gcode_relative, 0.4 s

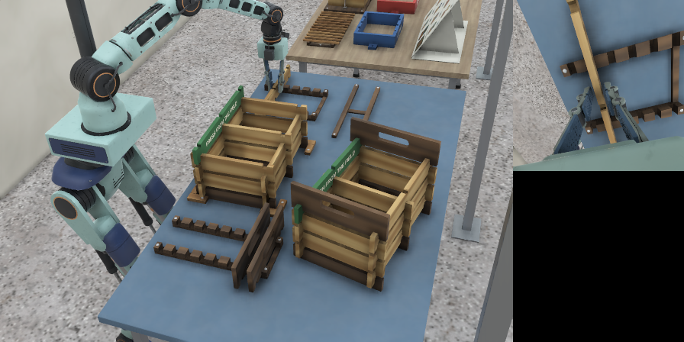R 358 575 852, 1 0 -100, 100 1 1, 26. Base. Camera 1044 -1219 1944, -32 72 -61, 93 35 -7

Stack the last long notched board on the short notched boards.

G91 G1 X0.0 Y0.0 Z0.0 A0.0 B0.0 C0.0 S1.0
